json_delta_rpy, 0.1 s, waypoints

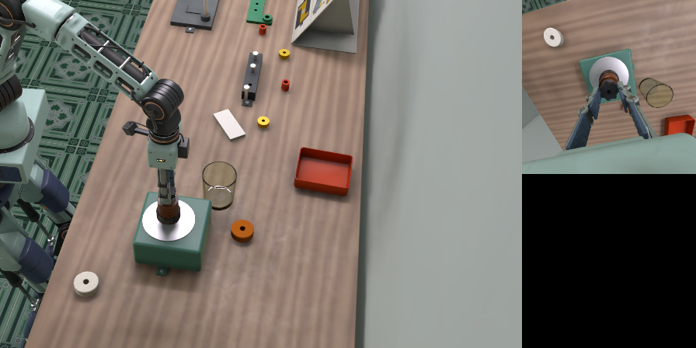R 469 -211 1101, 0 0 -100, 7 100 0, 37. Base. Camera 617 -1239 2388, 4 65 -76, 100 2 7

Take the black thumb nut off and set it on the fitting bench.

{"arm": {"position": {"x": 0.4, "y": -0.5, "z": -0.9}, "rotation": {"roll": 0.0, "pitch": -0.1, "yaw": 38.7}, "grip": 0.20}, "base": {"forward": -0.2, "left": 0.1, "turn_left": 0.0}}
